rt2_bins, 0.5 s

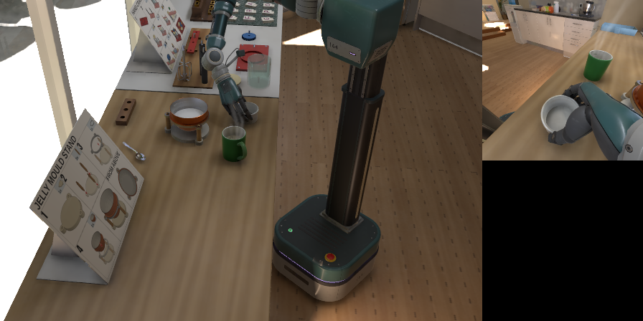R 286 -241 37, -41 33 -85, 62 78 0, 76, tips 14 1 125, 21 92 126, 4 91 125, -12 86 122, -27 87 110. Base. Camera 1513 923 1168, -56 -54 -63, -70 71 2

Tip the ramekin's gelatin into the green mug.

0 129 128 128 129 128 128 48 127 98 130 128 147 129 127 141 129 127 131 128 128 128 128 128 128 128
